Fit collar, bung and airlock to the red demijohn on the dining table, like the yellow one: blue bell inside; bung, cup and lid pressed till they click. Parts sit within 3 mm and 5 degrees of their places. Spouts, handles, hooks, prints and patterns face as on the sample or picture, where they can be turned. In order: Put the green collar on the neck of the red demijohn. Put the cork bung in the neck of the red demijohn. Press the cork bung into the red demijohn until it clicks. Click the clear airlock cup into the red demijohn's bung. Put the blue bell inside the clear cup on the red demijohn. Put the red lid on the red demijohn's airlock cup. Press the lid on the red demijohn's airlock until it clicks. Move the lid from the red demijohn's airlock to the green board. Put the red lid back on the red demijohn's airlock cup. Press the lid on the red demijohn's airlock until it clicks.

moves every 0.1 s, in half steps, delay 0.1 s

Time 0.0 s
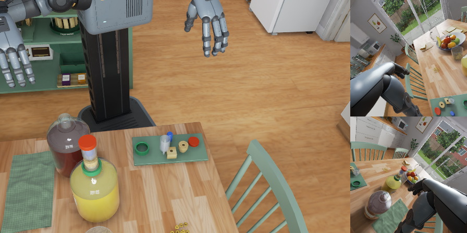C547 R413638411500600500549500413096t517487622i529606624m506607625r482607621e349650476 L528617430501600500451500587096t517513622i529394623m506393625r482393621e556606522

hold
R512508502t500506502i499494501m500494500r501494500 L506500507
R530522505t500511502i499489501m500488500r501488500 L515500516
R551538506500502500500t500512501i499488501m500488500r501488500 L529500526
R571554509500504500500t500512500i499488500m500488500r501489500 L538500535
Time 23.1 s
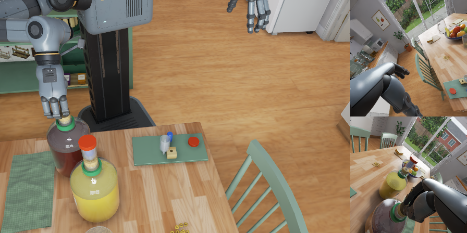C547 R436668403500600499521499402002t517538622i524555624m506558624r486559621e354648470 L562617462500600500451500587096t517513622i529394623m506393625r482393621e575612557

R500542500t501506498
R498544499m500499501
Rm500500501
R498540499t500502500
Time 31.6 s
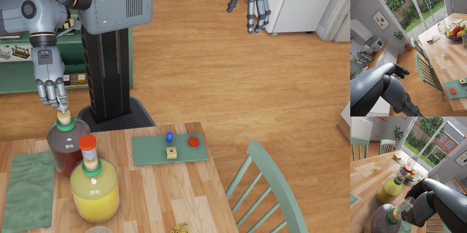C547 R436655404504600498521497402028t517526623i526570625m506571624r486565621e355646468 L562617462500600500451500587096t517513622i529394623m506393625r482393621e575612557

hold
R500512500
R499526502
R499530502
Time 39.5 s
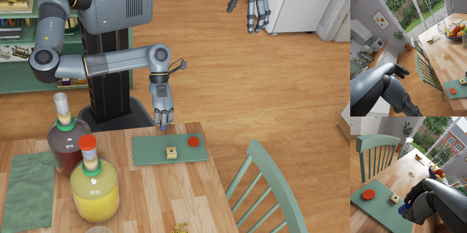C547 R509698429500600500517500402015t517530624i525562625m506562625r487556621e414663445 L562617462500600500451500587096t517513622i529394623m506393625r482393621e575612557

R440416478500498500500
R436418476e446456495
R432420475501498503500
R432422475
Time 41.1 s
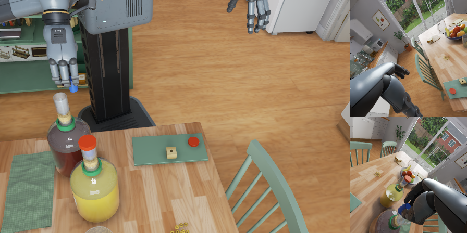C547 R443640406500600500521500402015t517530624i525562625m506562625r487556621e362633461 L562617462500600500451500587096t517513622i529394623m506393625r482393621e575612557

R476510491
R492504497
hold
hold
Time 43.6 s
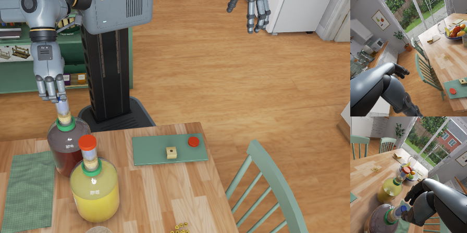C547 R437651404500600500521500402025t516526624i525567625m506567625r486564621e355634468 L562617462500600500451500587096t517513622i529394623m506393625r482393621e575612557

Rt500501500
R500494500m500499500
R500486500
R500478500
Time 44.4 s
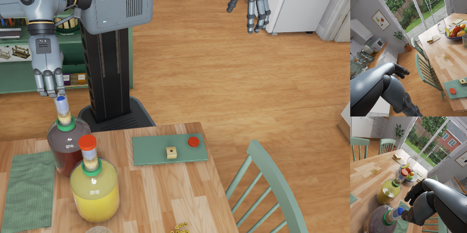C547 R437646404500600500521500402023t516527624i525567625m506566625r486567621e356633467 L562617462500600500451500587096t517513622i529394623m506393625r482393621e575612557

R504480501t500498500i500501500m500502500r500502500
R511462504t500493500i501507500m500508500r499508500
R537462509t500488500i501512500m500513500r499511500
R567476516t500487500i501513500m500513500r499511500
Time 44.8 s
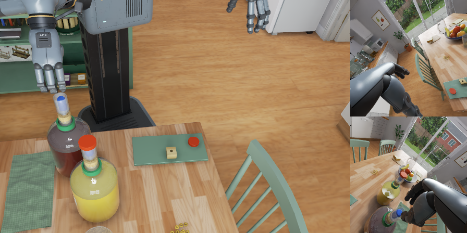C547 R439641404500600500521500402032t516523624i526571625m506571625r485571621e358631466 L561617462501600500451500587096t517513622i529394623m506393625r482393621e575612557

R588500522r499508500
R594524524499498502500
R591542525
R587552526r500501500
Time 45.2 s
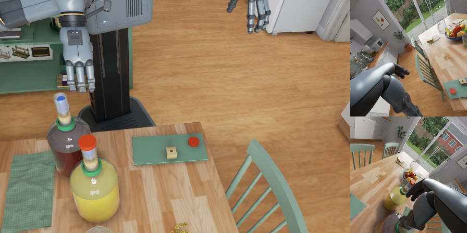C547 R458642409499600500522500402053t516512624i527581625m506582625r484581621e371635454 L562617461501600500451500587096t517513622i529394623m506393625r482393621e575612557

R583558524
R581562523501498498500
R579566523
R577566522
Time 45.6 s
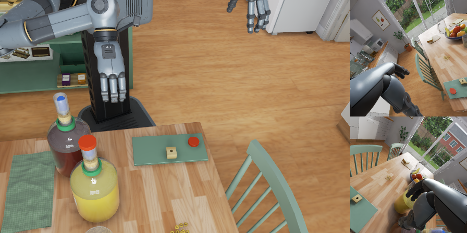C547 R476655414499600500522501403054t516512624i527581625m506582625r484582621e384642446 L562617462501600500451500587096t517513622i529394623m506393625r482393621e575612557

R573568521
R573570521498498499500
R573572521e556530493
R571572520501498498500e553526496
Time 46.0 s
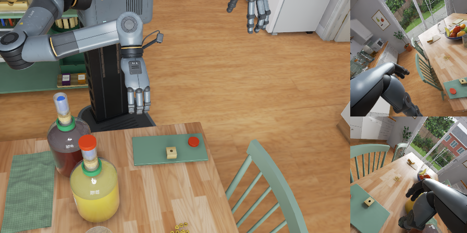C547 R492670418499600500523500403054t516512624i527582625m506582625r484582621e397650443 L562617462501600500451500587096t517513622i529394623m506393625r482393621e575612557

R570574519
R570574519
R570574519
R570576519498498499500
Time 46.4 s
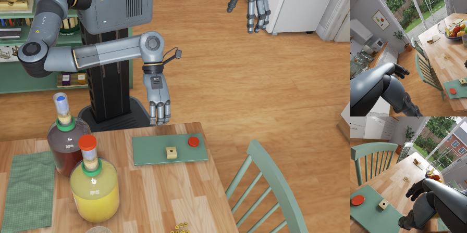C547 R508687422499600501523501403054t516512624i527582625m506582625r484582621e410656443 L562617462501600500451500587096t517513622i529394623m506393625r482393621e575612557

R568576519
R566576518501498498500e556524514
R566578518
R566578518
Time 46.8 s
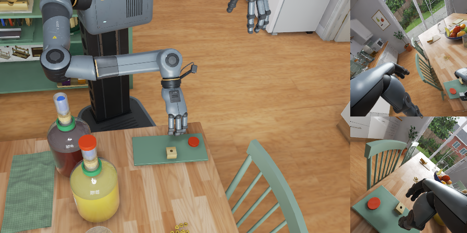C547 R523704426499600500525500403054t516512624i527582625m506582625r484582621e424662446 L562617462501600500451500587096t517513622i529394623m506393625r482393621e575612557

R566578518
R562576517
R552564515
R539550510e540510523
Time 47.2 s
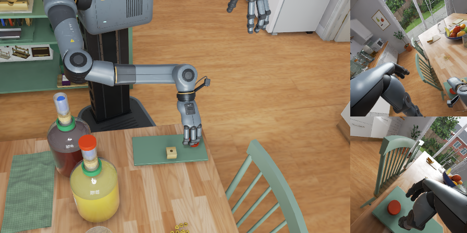C547 R537720430499600500525501403054t516512624i527582625m506582625r484582621e437668452 L562617462501600500451500587096t517513622i529394623m506393625r482393621e575612557

R522528504
hold
hold
hold
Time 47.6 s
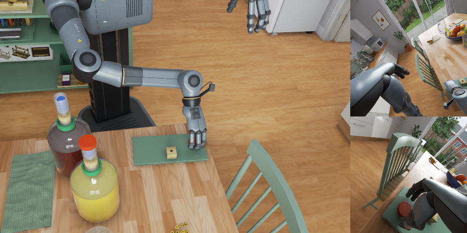C547 R541725431500600500525500403054t516512624i527582625m506582625r484582621e443670455 L562617462500600500451500587096t517513622i529394623m506393625r482393621e575612557

hold
hold
R500508500t501505500i500495500m500494500r500495500
R498514499
R497518501i500495500m500494500r500495500
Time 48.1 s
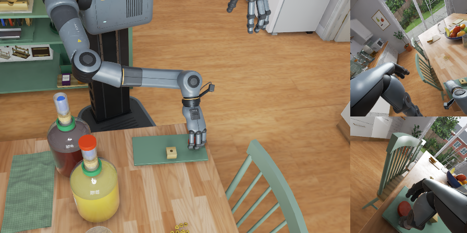C547 R541727431500600500525500403049t517514624i526579625m506579625r485579621e443670455 L562617462500600500451500587096t517513622i529394623m506393625r482393621e575612557

R499518502t500504500i499494500m500494500r500495500
R500512500t500504500i499494500m500494500r500495500
R500504500t500504500i499493500m500494500r500495500
Rt500500499i499493499m500499499r500495500
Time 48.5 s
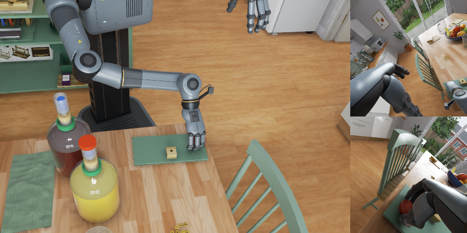C547 R541729431500600500525500403038t517518624i526573625m506572625r485573621e443671456 L562617462500600500451500587096t517513622i529394623m506393625r482393621e575612557

Rt500501499i500497499m500498499r501494500
Rt500507499i500497499m500498499r501493500
Rt501512499i500496499m500497499
Rt501513498i500494499m500496499
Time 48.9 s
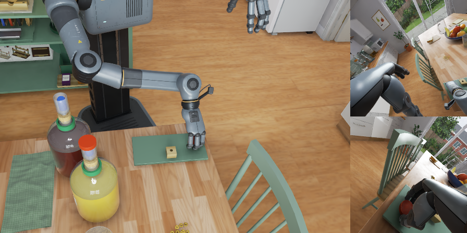C547 R541729431500600500525500403037t517517623i526570625m506571625r486566621e443671456 L562617462500600500451500587096t517513622i529394623m506393625r482393621e575612557

hold
R500498500
R496482499m500495499
R491458497t500509499
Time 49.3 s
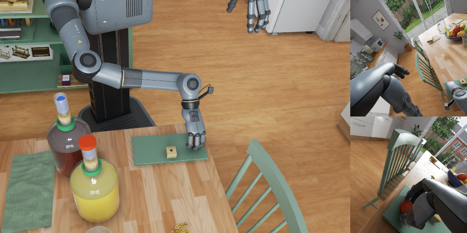C547 R541729431500600500525500403036t517519623i526571625m506572625r486564621e443671456 L562617462500600500451500587096t517513622i529394623m506393625r482393621e575612557

R473432492t500507499i500495499m500496499
R454416487e453470466
R440410484t501508499e441468463
R434412482t501510499i500495499e438470466
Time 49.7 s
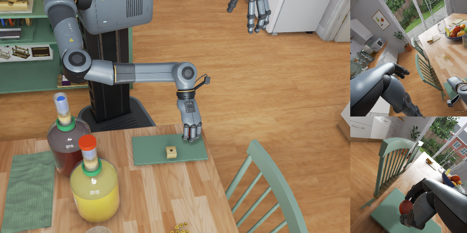C547 R534714429500600500525500403036t517518623i526570625m506572625r486564621e437667451 L562617462500600500451500587096t517513622i529394623m506393625r482393621e575612557

R430418481t501511499i500494499m500495499e436472472
R427418479e434470476
R424420480499502502500
R422422480
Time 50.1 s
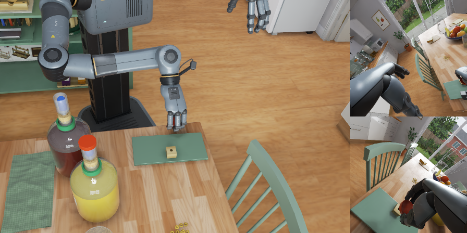C547 R518696425501600500525500403036t517519624i526570625m506571625r486564621e423661445 L562617462500600500451500587096t517513622i529394623m506393625r482393621e575612557

R420424479
R420426479
R418428478502502501500e430466498
R417430478e429462502
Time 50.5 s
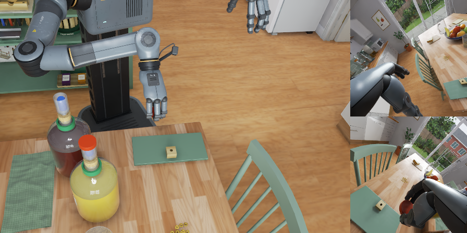C547 R501679421501600500524500403036t517519624i526570625m506571625r486564621e408656443 L562617462500600500451500587096t517513622i529394623m506393625r482393621e575612557

R415432477
R415434477
R415434477499502502500
R413438476
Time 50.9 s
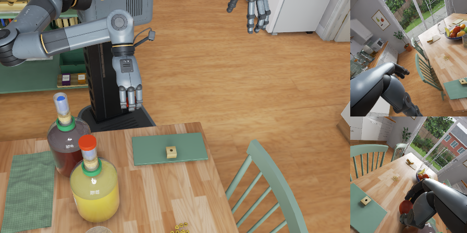C547 R483665416501600500523500403036t517519624i526570625m506571625r486564621e392648444 L562617462500600500451500587096t517513622i529394623m506393625r482393621e575612557

R411440476
R409444475
R407450474502502501500
R403456475e426456551
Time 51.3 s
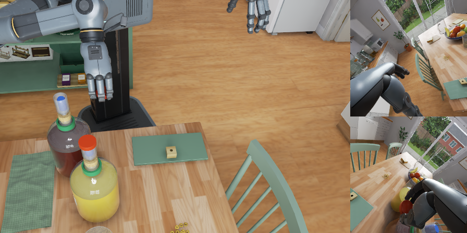C547 R463652411500600500522500403036t517519624i526570625m506571625r486564621e376641450 L562617462500600500451500587096t517513622i529394623m506393625r482393621e575612557

R401468474
R403480475
R422498480
R445512486
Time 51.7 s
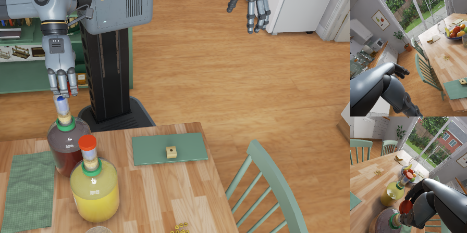C547 R442646405500600500522500402036t517519624i526570625m506571625r486564621e359631464 L561617462500600500451500587096t517513622i529394623m506393625r482393621e575612557

R473512492
hold
Rt502508499i500496499m500496499
hold
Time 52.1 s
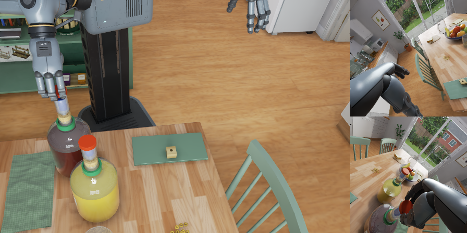C547 R437648404500600500522500402036t517519624i526570625m506571625r486564621e354626471 L562617462500600500451500587096t517513622i529394623m506393625r482393621e575612557

R499502502
R500506500498502499500
R501510496
R501512496
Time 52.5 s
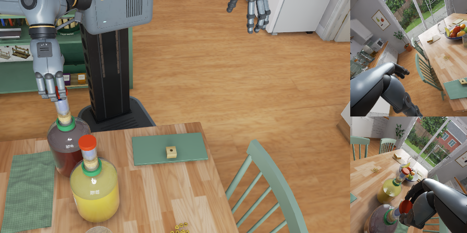C547 R437649404500600500521500402036t518518624i526571625m506571625r486564621e354626471 L562617462500600500451500587096t517513622i529394623m506393625r482393621e575612557

R501512498
R499514502
R499516502
hold
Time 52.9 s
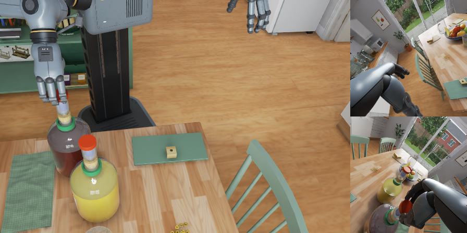C547 R437652403500600500521499402036t518518624i526571625m506571625r486564621e354627471 L562617462500600500451500587096t517513622i529394623m506393625r482393621e575612557

R500504500t500508499
hold
hold
Rt500506499i500497499m500497499
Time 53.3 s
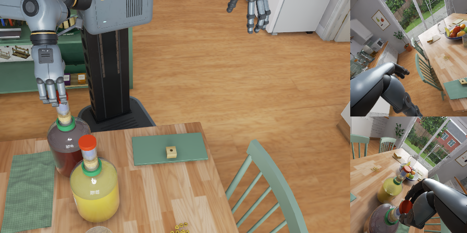C547 R437653403500600499521499402036t517518624i526570625m506571625r486564621e354628471 L562617462500600500451500587096t517513622i529394623m506393625r482393621e575612557

Rt500502500i500499500m500499500
R500498500t500499500i500501500m500501500r500501500
Rt500499500i500501500m500501500r500502500
Rt500498500i500502500m500502500r500503500
Rt501498500i500503500m500503500r500503500
Rt501496500i500504500m500504500r500504500
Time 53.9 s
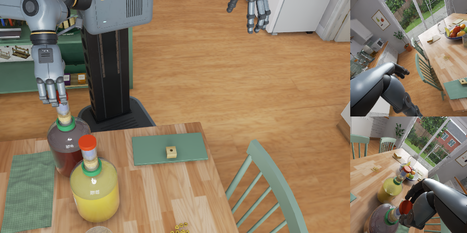C547 R437653403500600499521499402040t517516624i526573625m506573625r486566621e354627471 L562617462500600500451500587096t517513622i529394623m506393625r482393621e575612557

Rt500499500i500504500m500504500r499507500
Rt499501500r499509500
Rm500501499
hold
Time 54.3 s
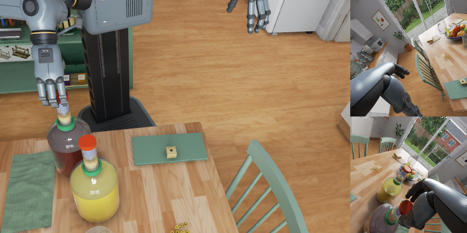C547 R437653403500600499521499402046t517515624i526577625m506578625r485575621e354627471 L562617462500600500451500587096t517513622i529394623m506393625r482393621e575612557

R500494500t500501500
R500486500r500501500
R499482502
R499482504502500501500m500499500
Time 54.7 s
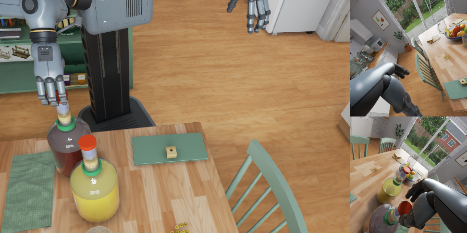C547 R437651403500600499521499402045t517516624i526577625m506578624r485577621e354627471 L562617462500600500451500587096t517513622i529394623m506393625r482393621e575612557

R499488502
hold
R500500500
hold
Rt500503500i500497500m500498500r500497500
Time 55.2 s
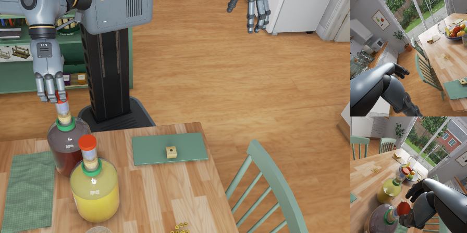C547 R437649404500600500521500402044t517516624i526577625m506577624r485577621e354626471 L562617462500600500451500587096t517513622i529394623m506393625r482393621e575612557

Rt500509500i499491500m500492500r501492500
R500502500t500512500i499488500m500489500r501488500
R500504500t500508500i499492500m500492500r501492500
Rt500507498i500496499m500498499r501494500
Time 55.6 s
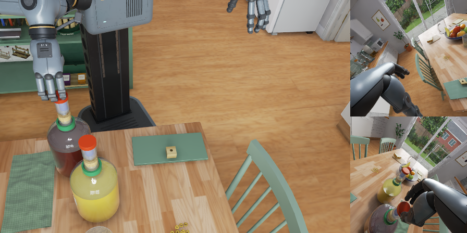C547 R437649404500600500521500402026t517525624i525567625m506568624r486568621e354626471 L562617462500600500451500587096t517513622i529394623m506393625r482393621e575612557

R500502500t500501500i500498500m500499500r500498500
Rt500501499r500498500
R500502500t501510497i499493498m500497499
R500504500t500501500i500498500m500499500r500499500
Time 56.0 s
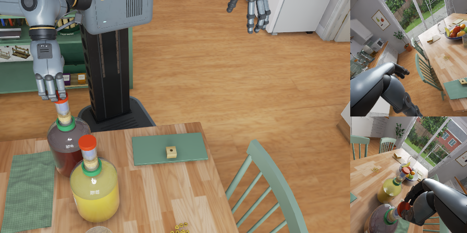C547 R437649404500600500521500402020t517529623i525564625m506566624r486564621e354627471 L562617462500600500451500587096t517513622i529394623m506393625r482393621e575612557

R499512502t500501500i500499500
R499520502t500506499i500496499m500498500
R499528502t500496501i500502500m500501500
R500536500t500501500i500499500m500499500
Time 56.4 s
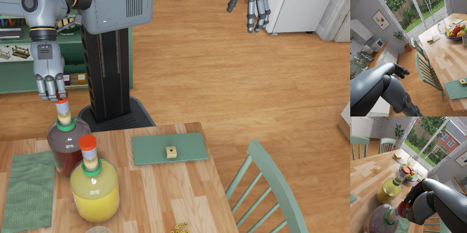C547 R437650404501600499521499402012t517534622i525560624m506565624r486564621e354627471 L562617462500600500451500587096t517513622i529394623m506393625r482393621e575612557

R501540498t501505499i500497500m500499500
R501544498t501508498i500495499m500497500
hold
R499542497
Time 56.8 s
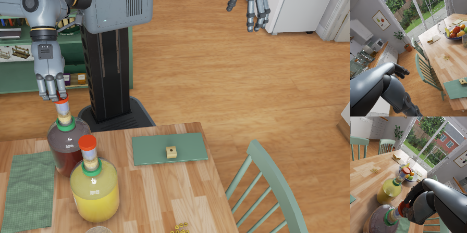C547 R437651404501600497521497402011t517535622i525560624m506563623r486564621e354627472 L561617463500600500451501587096t517513622i529394623m506393625r482393621e575612557

R500530496t501506499i500496499
R500516496t501505499
R499502497t500501500i500499500
R497490501t500499501i500501501m500502501
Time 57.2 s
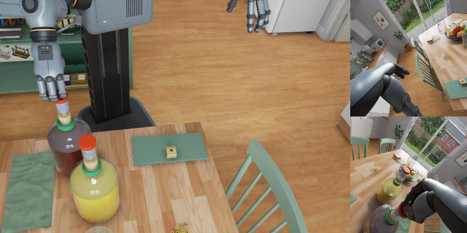C547 R437651404501600499521499402003t518540621i524557623m506560623r486564621e354627471 L562617462500600500451500587096t517513622i529394623m506393625r482393621e575612557

R499488504t500497501i500503501
R499492502t499491502i500506501m500502501
Rt499492502m500501501
Ri500503501
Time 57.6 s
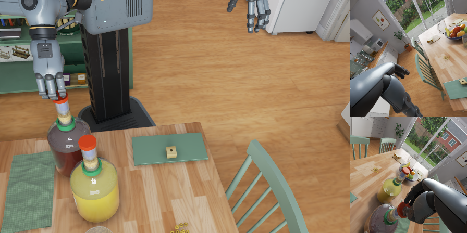C547 R437649404500600500521500402012t517534622i525561624m506563624r486564621e354627471 L562617462500600500451500587096t517513622i529394623m506393625r482393621e575612557

Rt500498501
hold
R500490504t500494500i501506500m500506500r499506500
R498472510t500488500i501511500m500512500r499509500e500482506
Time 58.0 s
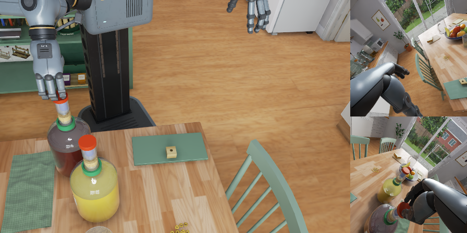C547 R437649404500600500521500402017t517530624i525563625m506563624r486564621e354627471 L562617462500600500451500587096t517513622i529394623m506393625r482393621e575612557

R493456530t500484500i501516500m500516500r499515500e495496507
R489448560t500483500i502516500m500515500r498517500e493526502
R483454581500498500500m500511500r499512500
R479466592
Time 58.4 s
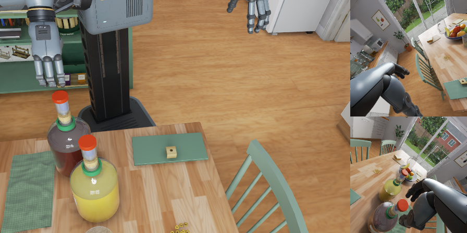C547 R435640413500600500521500402053t517512624i527582625m506581625r484582621e354628472 L562617462500600500451500587096t517513622i529394623m506393625r482393621e575612557

R479480586e491538507
R483488568501500503500e486514516
R490494545e489504513
Re496500505
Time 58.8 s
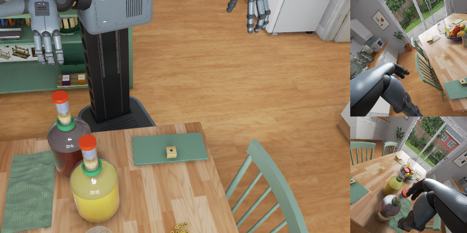C547 R431635429500600499522499402060t516508624i527585625m506585625r484585621e351637473 L561617462500600500451500587096t517513622i529394623m506393625r482393621e575612557

R499500504
hold
hold
R505504481t500503500i500499500r500497500
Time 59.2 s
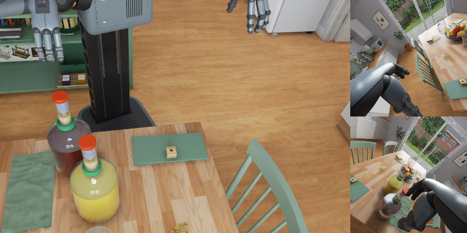C547 R431635430500600500522500402060t516508624i527585625m506585625r484585621e351637474 L562617461500600500451500587096t517513622i529394623m506393625r482393621e575612557

R512506455t501507500i500497500m500498500
R517512430t500503500i500498500r500498500
R520522411t500503500i500498500
R521536410t500499500m500498500
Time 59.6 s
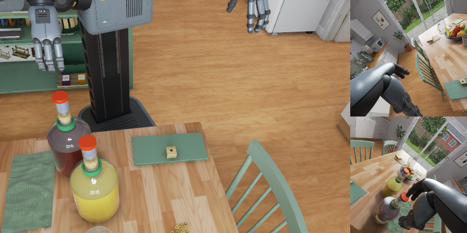C547 R434637419499600501522501402054t517513624i527583625m506584625r484582621e351631474 L562617462501600500451500587096t517513622i529394623m506393625r482393621e575612557

R517546419
R511546447
R506542472499502497500
R504528489
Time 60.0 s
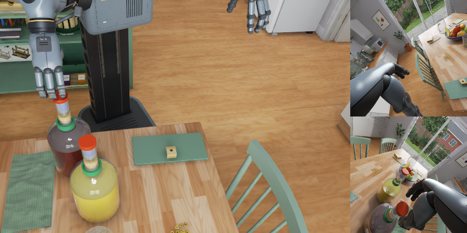C547 R437646405499600500522501402053t517512624i527582625m506582625r484582621e355611479 L562617462500600500451500587096t517513622i529394623m506393625r482393621e575612557

hold
hold
hold
R501508503t500502500i500497500m500497500r500497500
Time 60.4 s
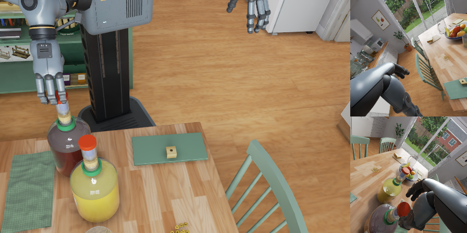C547 R437649404500600500521500402053t517512624i527582625m506582625r484582621e356609479 L562617461501600500451500587096t517513622i529394623m506393625r482393621e575612557

R499516502t500505500i500495500m500495500r500495500
R499520502i500495500m500495500
R500520500t500504500i500495500m500495500r500495500
R500514500t500504500i500495500m500495500r500495500
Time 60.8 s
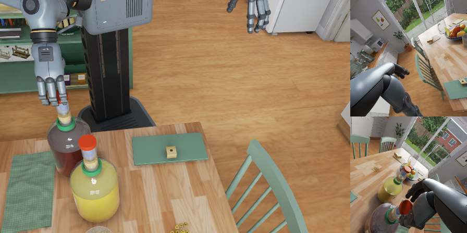C547 R437652404500600500521500402044t517516624i526577625m506577625r485578621e355612478 L562617461500600500451500587096t517513622i529394623m506393625r482393621e575612557

Rt500504500i500495500m500495500r500495500
Rt500504500i500495500m500495500r500494500
Rt500499500i500495500m500500499r500494500
Rt500505499i500497499m500498499
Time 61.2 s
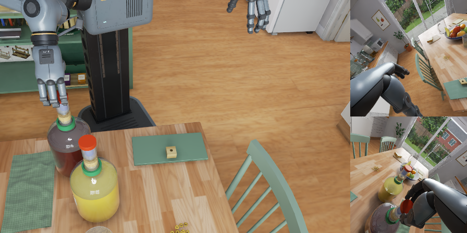C547 R437654404500600500521500402037t517519624i526572625m506573625r485571621e355613478 L562617461500600500451500587096t517513622i529394623m506393625r482393621e575612557

Rt501517496i499492498m500495498
Rt502521495i499490497m500493498
Ri499490498
Rt501519496i499489498m500492499r500498500
Rm500492498
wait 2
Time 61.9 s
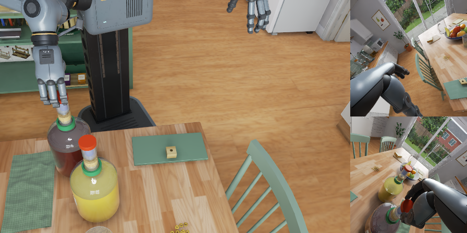C547 R437654404500600500521500402034t517522623i526571625m506574625r486566621e355613478 L562617462500600500451500587096t517513622i529394623m506393625r482393621e575612557

R500496500
R498492499
R498490499
R500488500t502522495i499488497m500491498
